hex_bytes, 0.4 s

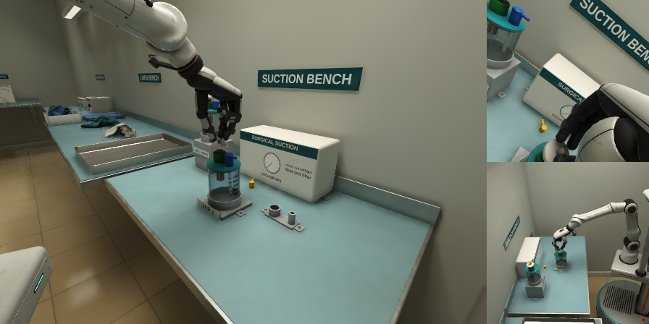R -75 157 656, 4 100 3, 72 -5 69, 16, tips 21 48 176, 34 85 178, 9 86 178, -14 57 94, -30 56 85. Base. Camera 393, 0 35 94, 100 -1 0

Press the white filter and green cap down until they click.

807801898800800800DDD800800800800800800800800800800800800800800800800800800
